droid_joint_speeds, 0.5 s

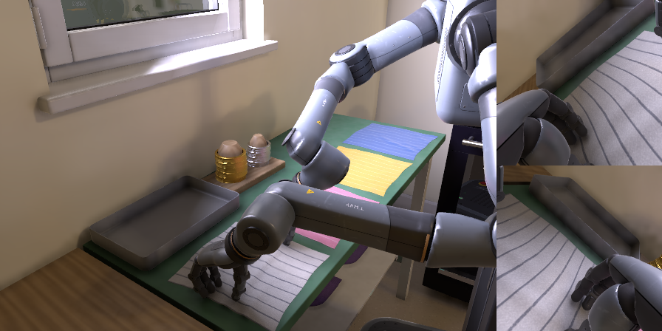R joints 69 -7 -86 65 -149 83 -76, 417 215 797, 0 0 -100, 99 -15 0, 34, tips 17 21 123, 26 72 124, 6 72 124, -15 72 121. L joints -17 37 4 110 45 -56 -12, 458 407 796, 1 0 -100, -97 25 -1, 34, tips 17 -22 123, 26 -72 125, 6 -72 124, -15 -72 121. Torso joints 690. Base. Camera 182 950 1344, 34 -84 -43, -93 -36 -3

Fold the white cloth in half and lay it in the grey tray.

[0.01, 0.01, 0.00, 0.01, 0.00, 0.01, 0.00, 0.83, 0.000, 0.010, -0.001, 0.000, -0.007, 0.001, 0.000, -0.008, 0.000, 0.000, -0.010, 0.000, 0.00, 0.00, 0.00, 0.01, 0.00, -0.01, 0.01, 0.73, 0.000, -0.009, 0.000, 0.000, 0.008, 0.001, 0.000, 0.010, -0.001, 0.000, 0.010, 0.000, -0.001, 0.000, 0.000, 0.000]
